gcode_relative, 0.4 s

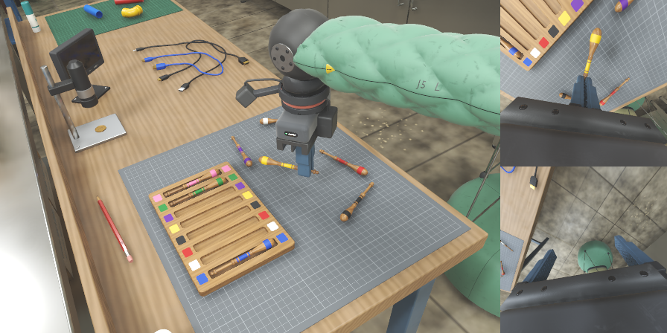R 725 13 224, 0 0 -100, 0 -100 0, 110. L 638 582 57, -1 0 -100, -14 -99 1, 3. Camera 549 1073 501, 26 -71 -66, -96 -27 -9

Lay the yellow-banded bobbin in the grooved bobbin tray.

T1 G91 G1 X0.3 Y0.4 Z-0.3
T2 G91 G1 X76.5 Y42.4 Z-0.3 A0.3 B1.5 C35.3 S0.4
